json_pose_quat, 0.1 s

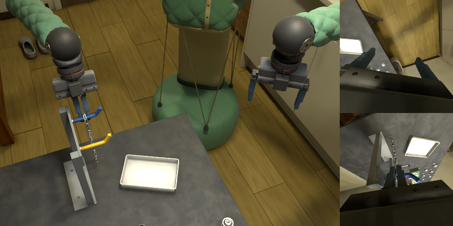R 926 -172 216, 34 25 -91, -54 84 3, 7. L 802 327 285, 0 0 -100, 0 100 0, 110. Camera 1521 227 996, -64 -16 -75, -25 97 0
{"right": {"position": [0.926, -0.172, 0.216], "rotation": [0.203, -0.270, 0.938, 0.074], "gripper": 0.007}, "left": {"position": [0.802, 0.327, 0.285], "rotation": [0.001, 0.000, -1.000, 0.000], "gripper": 0.110}}

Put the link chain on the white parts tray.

{"right": {"position": [0.923, -0.174, 0.221], "gripper": 0.000}, "left": {"position": [0.801, 0.327, 0.286]}}
